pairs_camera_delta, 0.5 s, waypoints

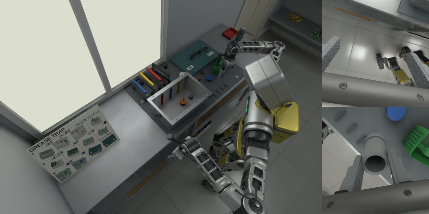R 445 -265 1367, -1 51 86, -27 -83 49, 38. L 88 216 986, -18 26 95, 70 -64 31, 110. Base. Camera 1219, 1 -51 -86

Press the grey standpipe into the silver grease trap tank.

R: position x=-146 y=+33 z=-113 rotation rx=-0.1 ry=-3.7 rz=-5.6 grip=-9 | L: position x=+0 y=+0 z=+0 | base forward=+0 left=+0 turn_left=+0.0
